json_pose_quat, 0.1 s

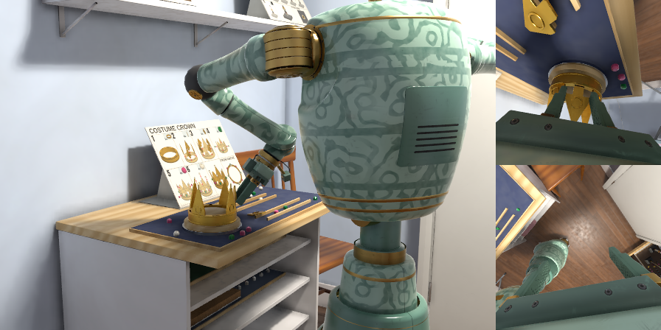R 351 -448 370, 0 0 -100, 0 -100 0, 110. L 359 211 91, 16 59 -79, -97 26 0, 43. Base. Camera -966 865 438, 88 -45 -17, -46 -89 0
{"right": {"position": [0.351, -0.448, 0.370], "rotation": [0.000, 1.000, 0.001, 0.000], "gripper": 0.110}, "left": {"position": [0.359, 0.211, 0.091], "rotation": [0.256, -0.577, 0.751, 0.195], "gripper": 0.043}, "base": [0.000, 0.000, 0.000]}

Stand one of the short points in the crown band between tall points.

{"left": {"position": [0.359, 0.211, 0.088], "gripper": 0.033}}
